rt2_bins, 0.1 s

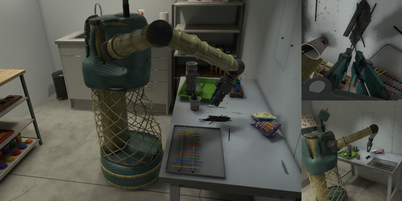R 695 -213 128, -40 -5 -92, 39 -91 -12, 11. Base. Camera 874 -1502 778, -37 82 -45, 92 39 -4

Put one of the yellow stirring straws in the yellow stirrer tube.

0 125 110 123 124 138 125 230 128 128 128
